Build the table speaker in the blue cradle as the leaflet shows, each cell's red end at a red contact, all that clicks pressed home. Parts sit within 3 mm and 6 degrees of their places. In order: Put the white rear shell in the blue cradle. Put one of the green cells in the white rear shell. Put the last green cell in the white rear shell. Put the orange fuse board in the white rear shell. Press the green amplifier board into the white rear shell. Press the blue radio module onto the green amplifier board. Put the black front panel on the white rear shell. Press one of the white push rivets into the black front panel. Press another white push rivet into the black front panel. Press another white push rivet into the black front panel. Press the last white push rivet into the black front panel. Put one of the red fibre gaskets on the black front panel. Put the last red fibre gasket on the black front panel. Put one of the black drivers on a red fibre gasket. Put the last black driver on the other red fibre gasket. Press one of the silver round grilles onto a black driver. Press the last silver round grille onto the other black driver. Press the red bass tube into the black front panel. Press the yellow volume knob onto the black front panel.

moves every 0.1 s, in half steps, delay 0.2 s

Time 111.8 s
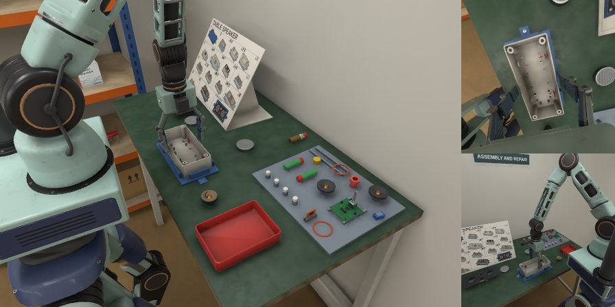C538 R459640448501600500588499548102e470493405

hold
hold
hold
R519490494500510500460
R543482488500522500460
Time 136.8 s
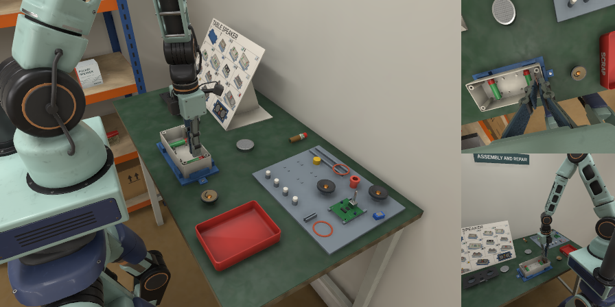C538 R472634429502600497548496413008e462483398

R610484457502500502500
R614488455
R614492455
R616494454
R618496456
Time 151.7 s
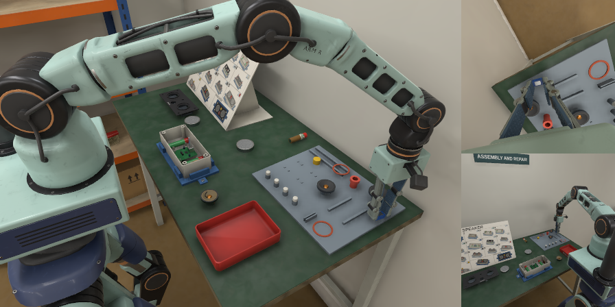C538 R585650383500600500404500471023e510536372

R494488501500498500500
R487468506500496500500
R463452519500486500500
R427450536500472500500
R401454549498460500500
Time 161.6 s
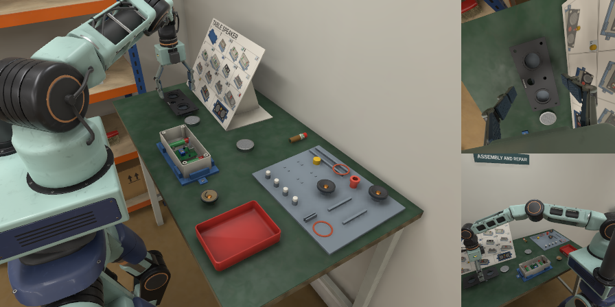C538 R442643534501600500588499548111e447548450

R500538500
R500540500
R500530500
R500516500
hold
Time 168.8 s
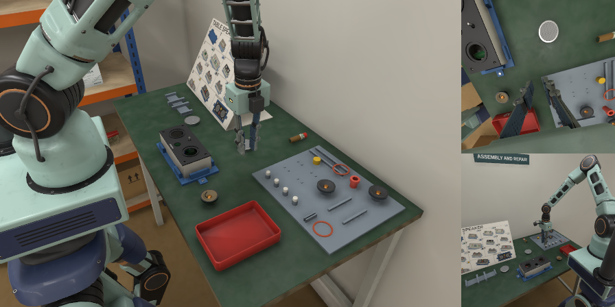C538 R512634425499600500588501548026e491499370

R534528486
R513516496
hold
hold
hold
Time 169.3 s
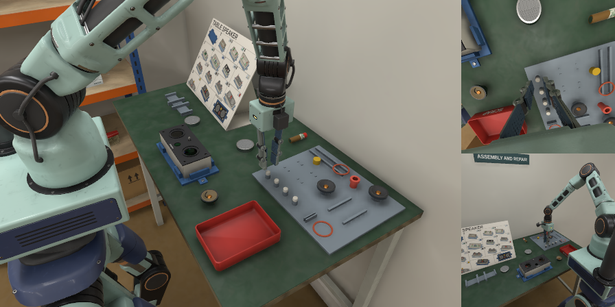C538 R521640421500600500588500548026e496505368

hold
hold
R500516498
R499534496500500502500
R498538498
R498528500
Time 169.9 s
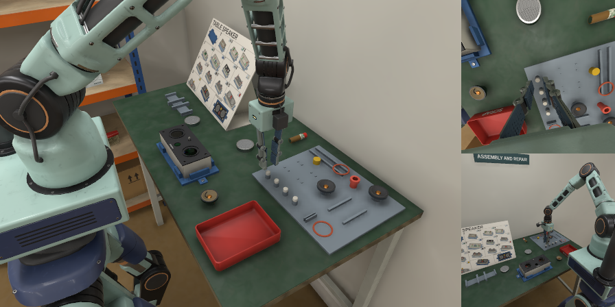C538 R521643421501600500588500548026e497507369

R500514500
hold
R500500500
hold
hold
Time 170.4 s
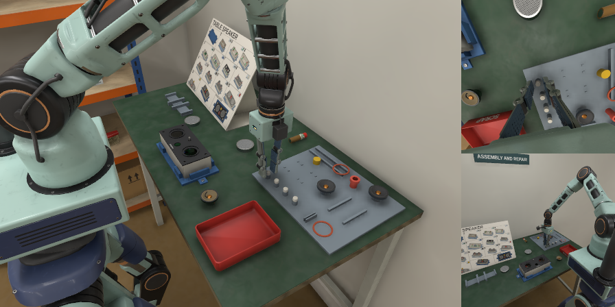C538 R521648421500600500588500548026e499510370

hold
R500500500500500500475
hold
hold
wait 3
R500488500
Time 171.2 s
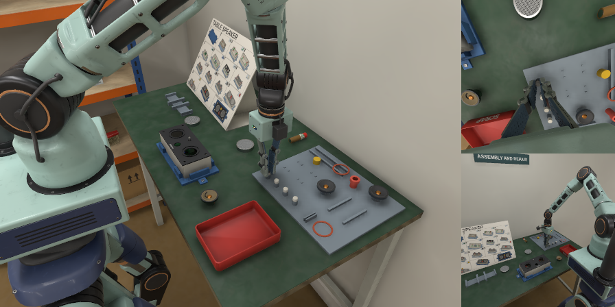C538 R521648421500600500588500548011e499510370

R498468500
R481450510500498500500
R450442525500496500500
R418444541498492500500
R398454553498490500500
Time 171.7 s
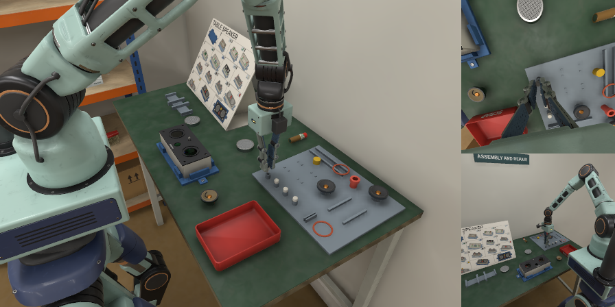C538 R518640422500600500587500549011e494502369

R388466557500490502500e463464541
R385474560500490502500e466474545
R387480559500490502500e467480551
R383484562500488502500e466486557
R383488562500488502500e466490559
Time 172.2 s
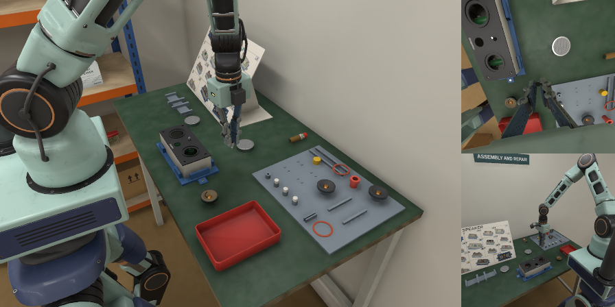C538 R489629437501600500583500556011e482492382

R383492560500490502500e467496563
R383494560500490502500e466502567
R387498557500488500500e466508567
R396502554500490500500
R413506546500492502500
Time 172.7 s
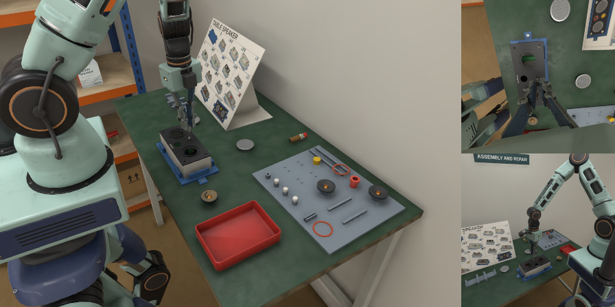C538 R457627454501600499576500565011e472491400

R441514531500494502500
R472524515
R491522506
hold
hold
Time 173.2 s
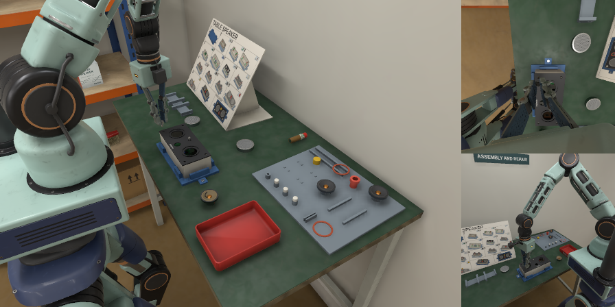C538 R441630463501600499572500569011e468496412

hold
hold
hold
R502508502
R505516503
R502520502
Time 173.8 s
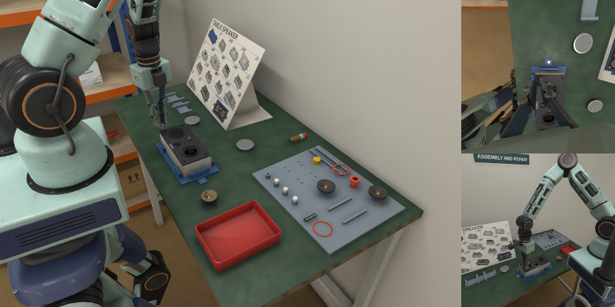C538 R441632463500600499572500569011e468496412

R500520500
R500512498502500500500
R500504500
hold
hold
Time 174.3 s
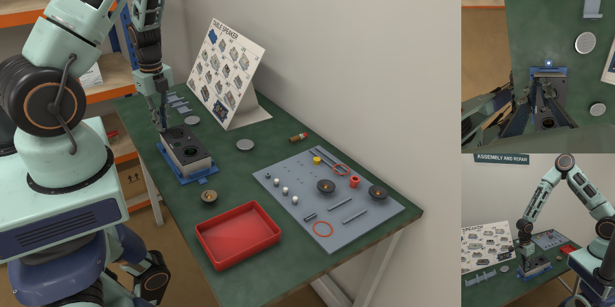C538 R441635463500600500572499569011e468498414

hold
R500512500
R500522500
R500526500
R500526500
R502528500
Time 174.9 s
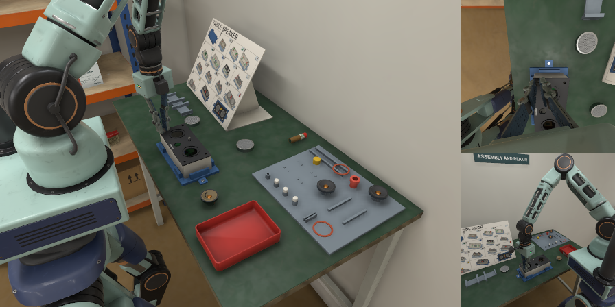C538 R441637463500600500572499569011e468499416

hold
hold
R502514500
R502502500
R500496500
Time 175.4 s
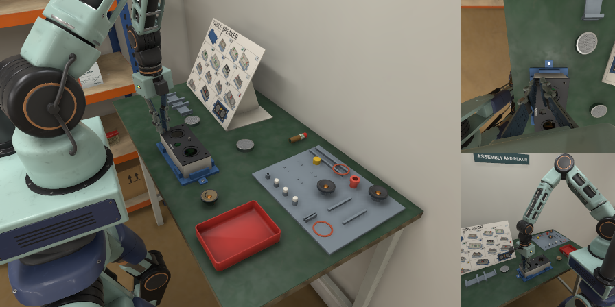C538 R441637463501600501572499569011e468499416

R500494500
R500492500
hold
hold
hold
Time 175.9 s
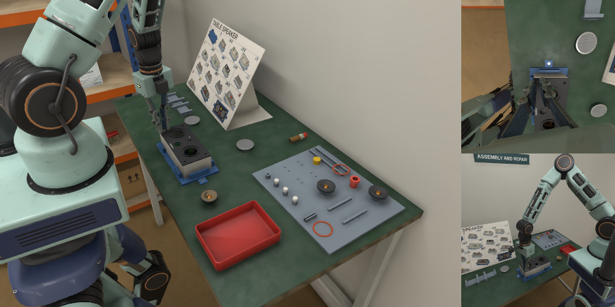C538 R441636464500600500572499569011e468498415

hold
R500504500
R500508500
hold
R500502500
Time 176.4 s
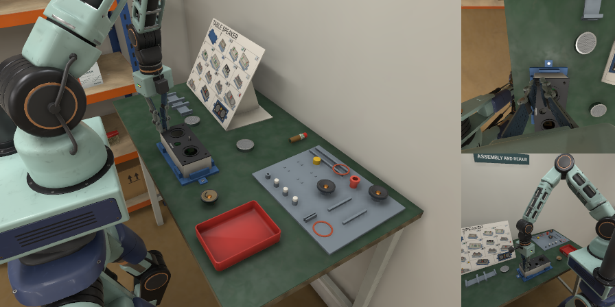C538 R441637464500600500572500569011e468499415

hold
hold
hold
R500502500500500500510
R500502500500500500507
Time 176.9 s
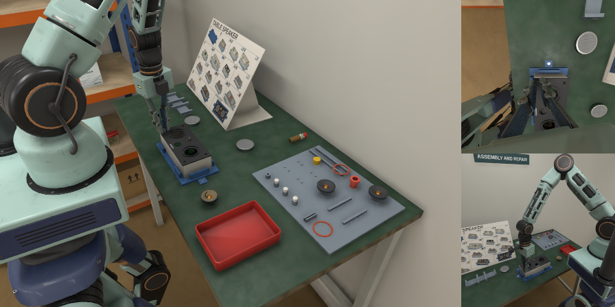C538 R441637464500600500572499569011e468499416

hold
hold
R500498498
R504482497
R515468491500502500500
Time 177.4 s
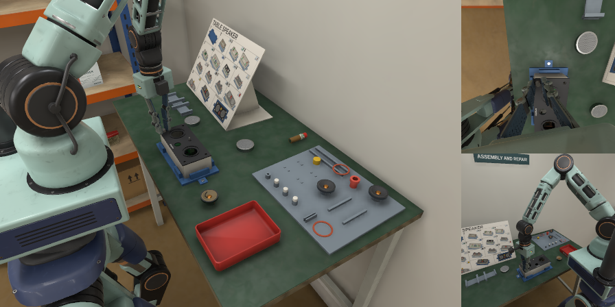C538 R441637464501600500572499569018e468499415

R546466473500508500500
R577474455500514500500e531476435
R599486441500518500500
R608494437500518500500
R608500437498518500500
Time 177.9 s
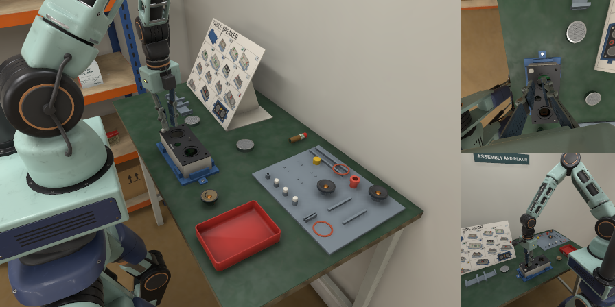C538 R453630456501600501577499563018e473492401

R610502435498520500500
R610506435500520500500
R608508435500520498500
R610510435500520498500e532514439
R610512437500518498500
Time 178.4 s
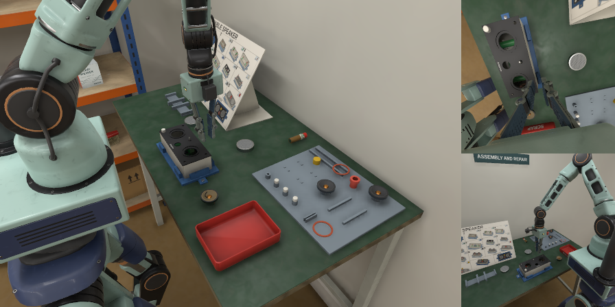C538 R484631438500600500588500548018e482492383

R608516435500518500500
R610518435500520498500
R607522438500520498500
R592524449500516498500
R566526461500512498500
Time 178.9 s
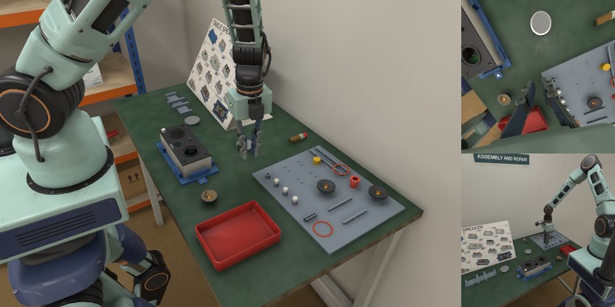C538 R513635420500600500595500531018e491499367

R537524479500506498500
R517514491
hold
hold
hold
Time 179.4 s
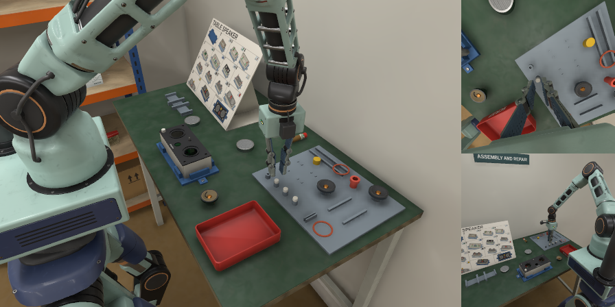C538 R526640412500600500597500524018e495504364

R500500500
hold
hold
R500524502500502500507
R498546502498502502500
R498550502e523534512
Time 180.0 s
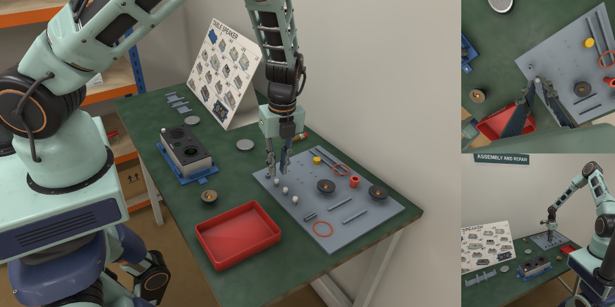C538 R526642413501600500597499523018e496504365

R498536502e516524507
R500520500
hold
R500500500
hold
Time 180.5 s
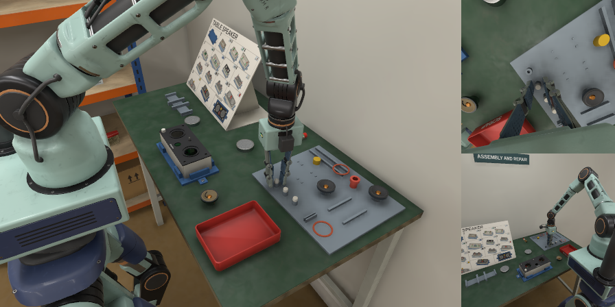C538 R526650413500600499597500523025e500510367

R500500500500500500475
hold
hold
hold
hold
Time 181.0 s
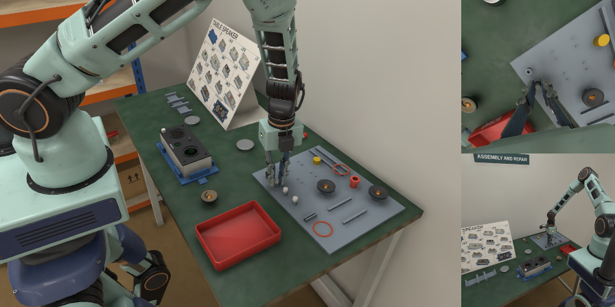C538 R526650413500600499597501523014e500510367

hold
R502496502
R502480502
R499460504
R479442518
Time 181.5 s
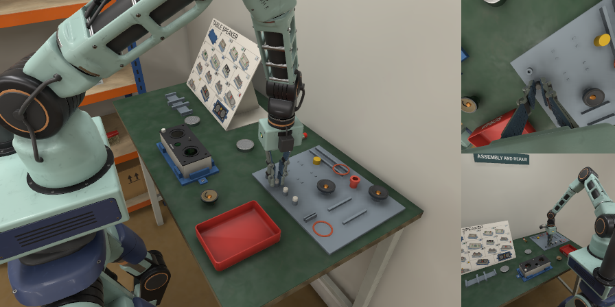C538 R526649413499600499597501523014e499510367

R454434535
R429434556
R415446568
R410462573
R408468576e465472553
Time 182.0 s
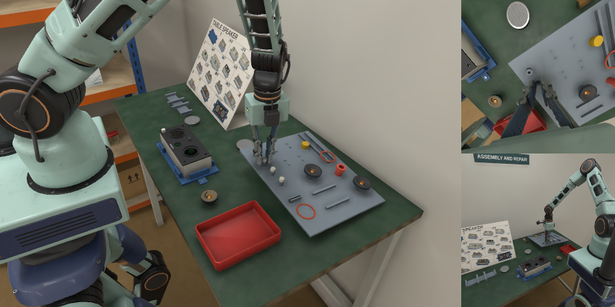C538 R512634424499600499597501522015e490498372

R408474574e469480552
R406478574e467484555
R408482574e466488557
R406482576e466492557
R404486577504496497500
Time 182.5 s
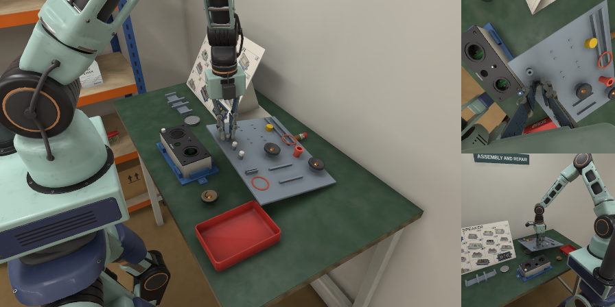C538 R488629444499600499597501522015e481493387

R406488576
R408492576
R412496573
R426502560
R445506545
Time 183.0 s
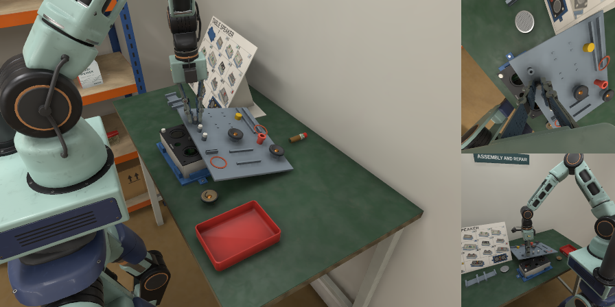C538 R463627465501600499597499523015e471494405

R470514526
R488518510
R498512502
hold
hold
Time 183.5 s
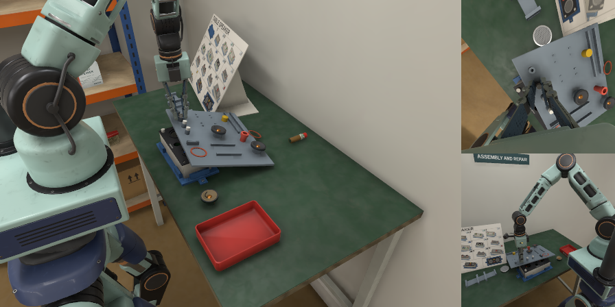C538 R455630471501600500597499524015e469497413

hold
hold
R502504500498502500512
hold
hold
hold
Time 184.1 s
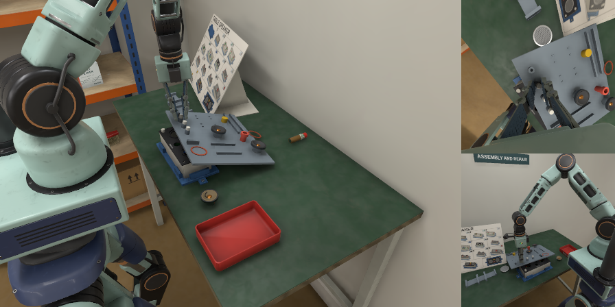C538 R455631471500600499597500523027e469498413

R502498500499500504500
R502496502494500513500
R505498503490500522500
R504502501488500525500
R504506499488500525500e555554492
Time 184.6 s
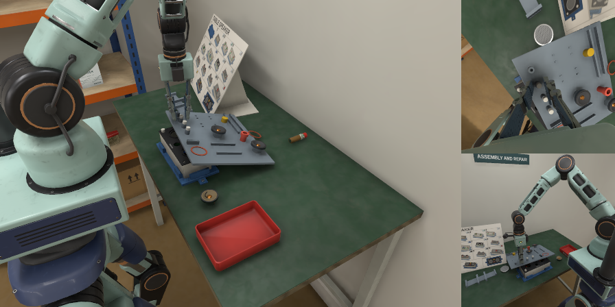C538 R455630471491600495597510523028e475502412

R502508498488500525500
R502510498491500520500
R500508498
R498506498
R498504498500500500500
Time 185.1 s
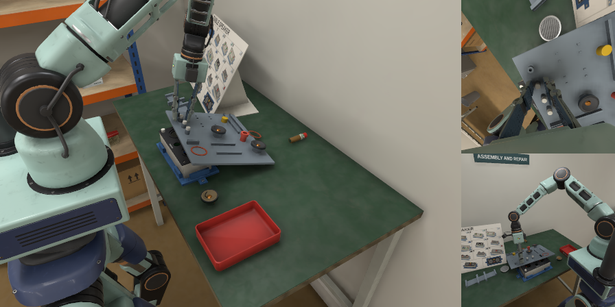C538 R456632471473595487593529522028e486513411

R500502500
hold
hold
R500500500500500500473
hold
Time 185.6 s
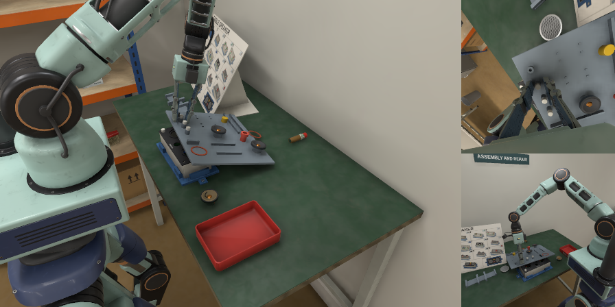C538 R456633471473595487593529522028e486513411

hold
hold
hold
hold
hold
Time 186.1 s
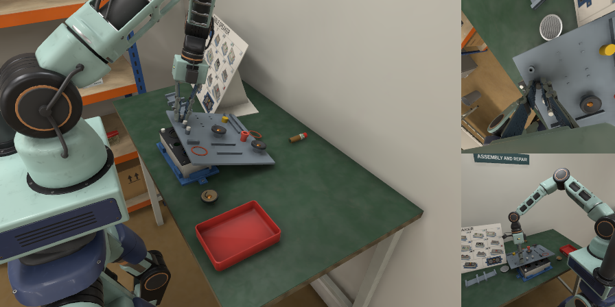C538 R456633471473595487593529522015e486514411

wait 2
R502496500
R504492497502500502500
R505488495505500503500
R506486491505500505500
R508484490505500507500
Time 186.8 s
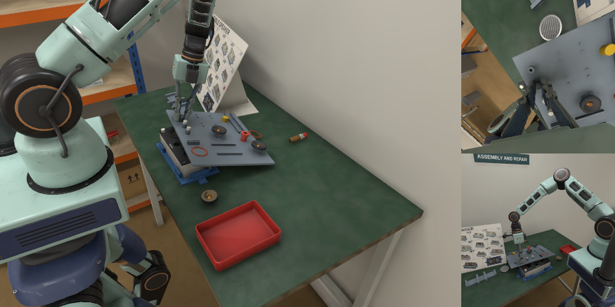C538 R456632470472595488593530522014e487513408

R508480490505500507500
R508480490505500507500
R509484492505500505500
R507490495
R506494497502500500500
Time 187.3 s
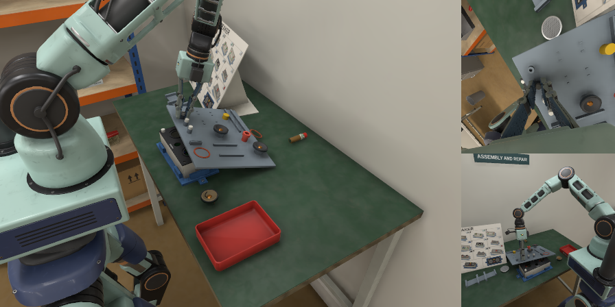C538 R458628468466594493591535524014e491511401

hold
hold
hold
R508498497
R513498492502500498500
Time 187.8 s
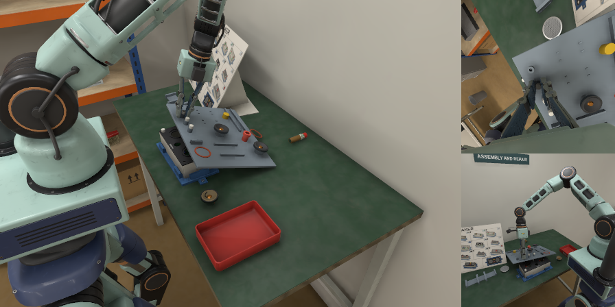C538 R458627468465594495590535524014e491511400

R521498484502498498500
R529498478504496497500
R535498471504496497500
R539498466504494497500
R540498464502494498500
